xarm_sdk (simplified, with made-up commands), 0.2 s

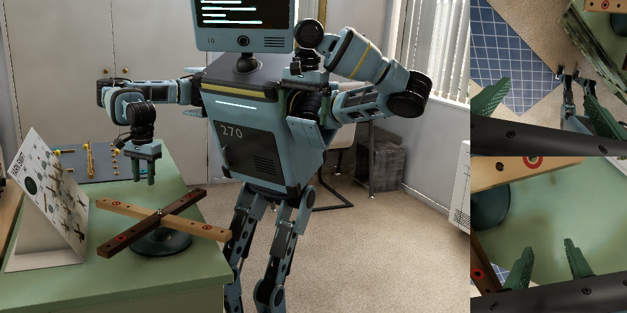R 467 -112 121, 1 0 -100, 17 -98 0, 45. L 320 351 368, 0 -1 -100, 0 -100 1, 110. Base. Camera 1346 941 643, -75 -59 -31, -62 78 1
right.set_servo_cartesian([466.7, -112.3, 120.6, -179.9, -0.8, 10.0])
right.set_gripper_position(350)
left.set_servo_cartesian([319.7, 351.1, 368.1, 179.5, -0.1, -0.1])
left.set_gripper_position(850)
base.move(0.0, 0.0, 0.0)

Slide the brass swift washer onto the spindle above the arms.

right.set_servo_cartesian([445.2, -162.5, 117.6, -180.0, -0.4, 10.1])
left.set_servo_cartesian([319.5, 351.1, 368.4, 179.6, -0.1, -0.1])
base.move(0.1, 0.0, 0.0)
